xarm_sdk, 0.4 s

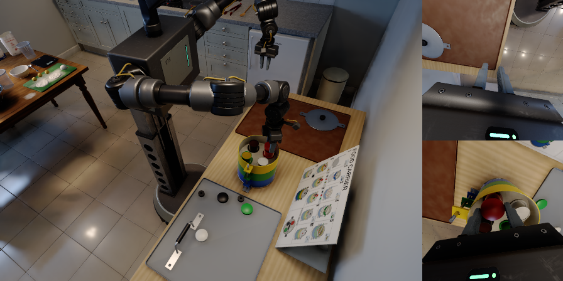R 567 -38 190, -1 0 -100, 44 -90 0, 51. L 403 395 292, 0 0 -100, -99 16 0, 22. Base. Camera 669 -748 1013, -32 58 -75, 91 42 -7
right.set_servo_cartesian([566.5, -38.0, 189.9, -179.9, 0.4, 25.8])
right.set_gripper_position(392)
left.set_servo_cartesian([403.5, 395.3, 291.7, 179.9, 0.1, -98.9])
left.set_gripper_position(168)
base.move(0.0, 0.0, 0.0)

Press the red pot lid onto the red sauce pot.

right.set_servo_cartesian([567.3, -38.7, 163.0, -179.9, 0.3, 25.8])
right.set_gripper_position(318)
left.set_servo_cartesian([403.4, 395.1, 291.9, 179.9, 0.1, -99.0])
